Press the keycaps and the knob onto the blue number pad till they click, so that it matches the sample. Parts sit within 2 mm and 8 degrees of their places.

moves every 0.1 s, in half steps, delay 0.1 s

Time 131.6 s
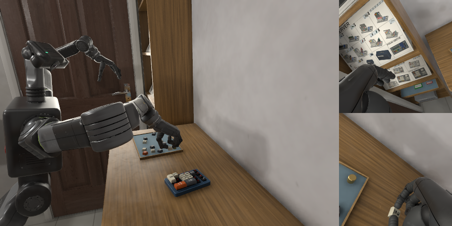C517 R498601436500600500596500530005t518532607i518560609m507545563r490543556l478542551e462546351 L414539549500600500413500451096t515512623i521394624m504394625r487393622l472396602e318513553

R507500447500426500500
R507500447500428500500
R507498447500428500500
R507498447500428500500
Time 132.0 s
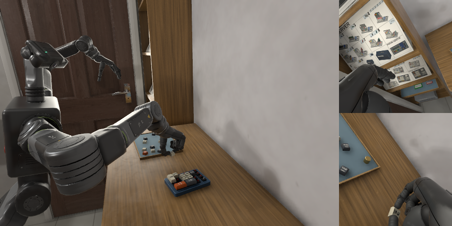C517 R500601426500600500571500570005t518532607i518560609m507545563r490543556l478542551e453555338 L414539549500600500413500451096t515512623i521394624m504394625r487393622l472396602e318513553

R507498449500426500500
R507498449500426500500
R505498449500426500500
R505498449500426500500
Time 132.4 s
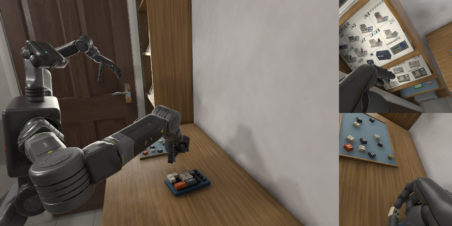C517 R502601413500600500519500598005t518532607i518560609m507545563r490543556l478542551e448560333 L414539549500600500413500451096t515512623i521394624m504394625r487393622l472396602e318513553

R505498451500426500500
R505500451500428500500e524482524
R504508459500440500500e522484524
R503520472500458498500e518490518
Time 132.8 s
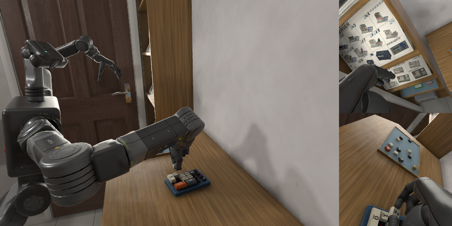C517 R503602403500600501469499595005t518532607i518560609m507545563r490543556l478542551e452558337 L414538549500600500413500451096t515512623i521394624m504394625r487393622l472396602e318513553

R500528484498474500500
R500520496t500511494
R500514500
hold
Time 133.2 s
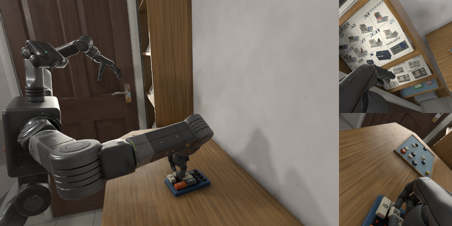C517 R503606401499600500459499591005t518532607i518560609m507545563r490543556l478542551e454558338 L414539549500600500413500451096t515512623i521394624m504394625r487393622l472396602e318513553

hold
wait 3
R498496502
hold
R498498502
